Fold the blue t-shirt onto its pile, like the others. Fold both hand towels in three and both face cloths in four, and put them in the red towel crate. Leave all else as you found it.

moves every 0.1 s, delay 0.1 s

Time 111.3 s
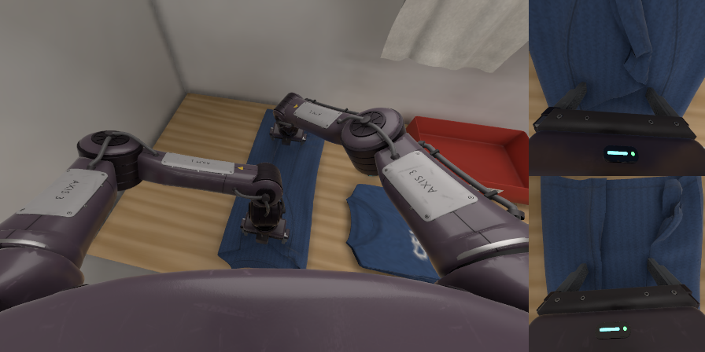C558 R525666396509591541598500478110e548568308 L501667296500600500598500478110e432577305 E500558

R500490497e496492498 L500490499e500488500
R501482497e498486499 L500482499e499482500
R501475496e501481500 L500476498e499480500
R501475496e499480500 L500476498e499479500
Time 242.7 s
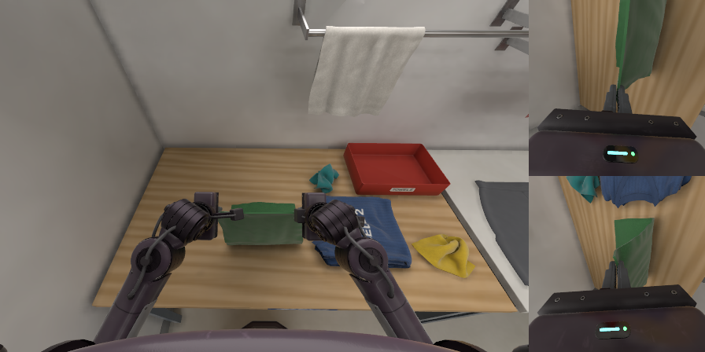C550 R528636326490582556499556417003e578622223 L467636327507583556499556417003e424622221 E500550

R499531467490501498500 L500531468490499502500
R499531468490501498500 L499532468490500501500
R499531468490501498500 L500531467490500501500
R500531468490501497500 L500531467490499501500
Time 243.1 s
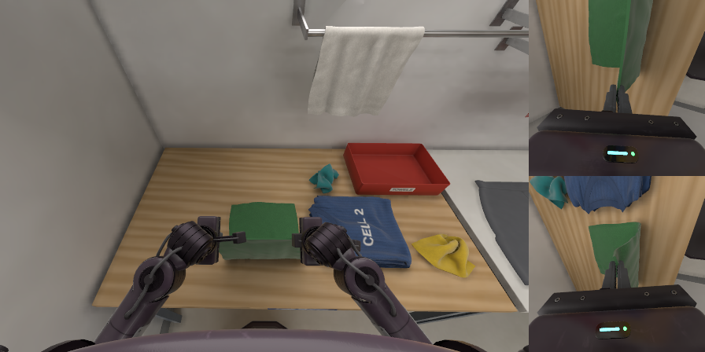C550 R527650312493590543499543410003e584619218 L467650313505590543499543410003e418618214 E500550

R500531467491501497500 L500531468491499502500
R500530468491501498500 L500530468491500502500
R499528470491500498500 L499528470492500502500
R499524473493500498500 L500524474493499501500
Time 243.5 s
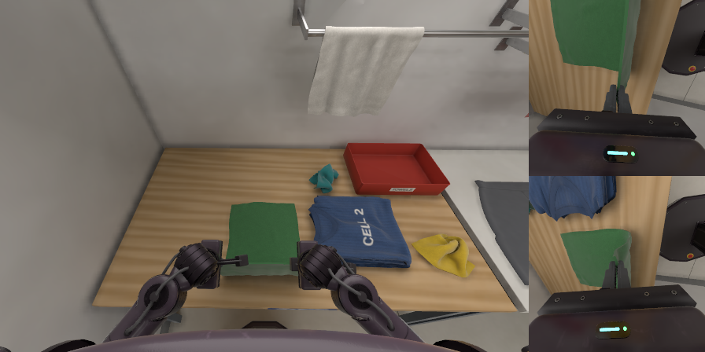C550 R527664298497595530498530405003e590616215 L466664299502595530498530405003e412615210 E500550

R500519479495501498500 L500519478494500501500
R500513486496500499500 L501513485496500500500
R500507491 L501507491498500500500
R500503495499500500500 L500503495
